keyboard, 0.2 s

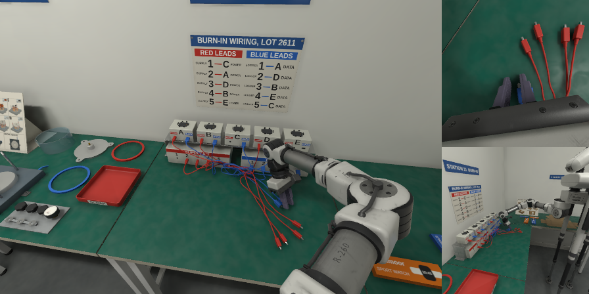R 256 635 449, 30 87 -39, -79 0 -61, 19. Base. Head 7 39. Camera 657, 0 63 78, 100 0 0

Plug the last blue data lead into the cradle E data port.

> a6 f2 w8
